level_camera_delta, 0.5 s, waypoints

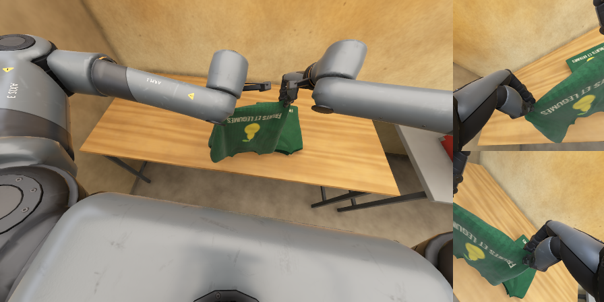R 203 388 403, 0 100 -1, -16 1 99, 2, tips 14 35 124, 24 53 126, 6 55 126, -13 46 120. L 0 386 375, 0 100 -1, 17 0 -99, 0, tips 14 -39 123, 24 -50 125, 6 -52 125, -13 -47 121. Base. Head 9 62. Camera 793, 0 88 47, 100 0 0

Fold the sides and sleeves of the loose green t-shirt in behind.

R499499499500500500498t509541478i498472486m500487493r501496498 L499499499500500500500t508461478i498525487m500513492r500500500 B465495659
